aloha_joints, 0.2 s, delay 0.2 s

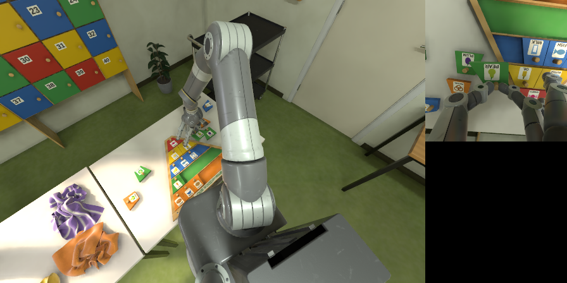R joints 20 50 17 104 -36 34 -103, 588 -55 94, 0 0 -100, -34 94 0, 6, tips 0 -16 175, 30 102 174, 0 14 178, -30 105 172. Torso joints 842. Base. Camera 1 126 946, 47 -24 -85, -45 -89 0
[0.351, 0.880, 0.304, 1.819, -0.634, 0.595, -1.798, 0.04, 0.000, -0.016, 0.175, 0.030, 0.102, 0.174, 0.000, 0.014, 0.178, -0.030, 0.105, 0.172, 0.842, 0.000, 0.000, 0.000]

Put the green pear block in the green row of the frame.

[0.431, 0.763, 0.244, 2.126, -0.629, 0.366, -1.698, 0.00, 0.000, 0.004, 0.166, 0.030, 0.099, 0.175, 0.000, -0.017, 0.161, -0.030, 0.102, 0.174, 0.842, 0.000, 0.000, 0.000]
